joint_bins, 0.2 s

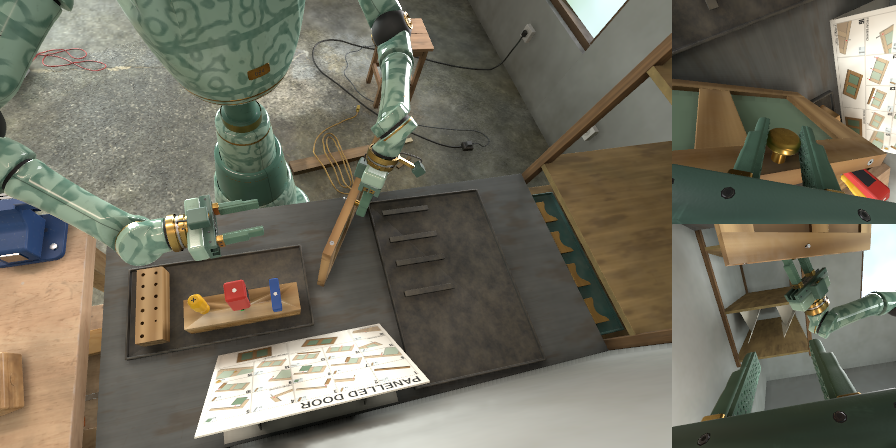R joints 42 61 -76 88 -4 54 27, 455 -214 344, 39 92 1, -92 39 -9, 50. L joints 48 14 -57 74 75 -83 -82, 525 29 233, 22 -36 -91, 45 -79 42, 30. Torso joints 558. Base. Camera 743 -330 961, -27 34 -90, 62 78 11

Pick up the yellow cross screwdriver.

150 131 118 112 81 150 121 117 128 128 128 128 128 128 128 1 128 128 128 128
